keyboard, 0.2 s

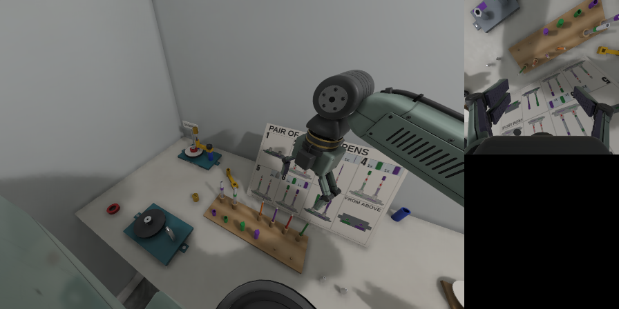R 186 335 264, 1 100 0, -52 0 86, 110. Base. Camera 1345, 0 64 77, 100 0 0

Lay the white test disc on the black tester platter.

B -2 -30 0.0
